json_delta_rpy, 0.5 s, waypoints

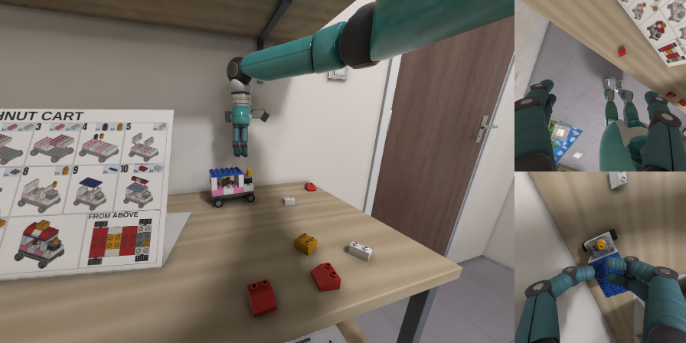R 578 -420 140, 0 -1 -100, -69 72 -1, 14, tips 0 -16 130, 12 15 131, -12 15 131. L 456 220 342, 0 0 -100, 0 -100 0, 126, tips 0 75 145, 12 -74 147, -12 -74 147. Base. Head -46 15. Camera 170 -67 237, 67 -69 -27, -72 -70 0

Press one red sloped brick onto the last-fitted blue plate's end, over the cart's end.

{"right": {"position": {"x": -36.5, "y": -47.8, "z": -15.9}, "rotation": {"roll": -0.1, "pitch": 0.2, "yaw": -38.9}, "grip": 0.10, "thumb": {"thumb_x": 0.0, "thumb_y": 0.4, "thumb_z": -0.2}, "index": {"index_x": 0.0, "index_y": -0.8, "index_z": -0.8}, "middle": {"middle_x": 0.0, "middle_y": -0.7, "middle_z": -0.8}}, "left": {"position": {"x": -0.1, "y": 0.0, "z": -0.1}}, "base": {"forward": 0.0, "left": 0.1, "turn_left": 0.0}, "head": {"pan": 0.1, "tilt": 0.0}}
